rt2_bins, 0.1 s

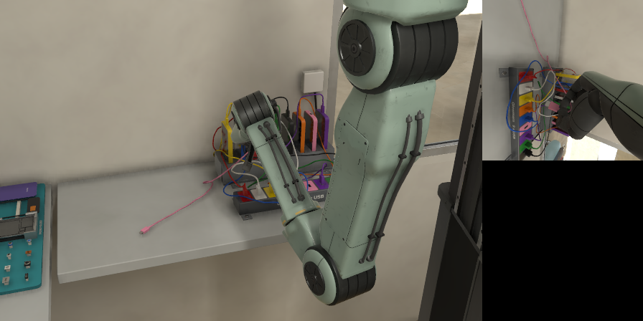R 189 -508 1010, -62 -46 -64, 67 -74 -12, 0, tips 22 48 130, 25 61 131, 8 54 76, -14 51 68. Camera 285 672 1612, -2 -88 -47, -100 2 -1

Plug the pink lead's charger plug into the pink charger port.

0 109 121 123 113 133 114 255 128 128 128 128 128 128 128 128 128 128 128 128
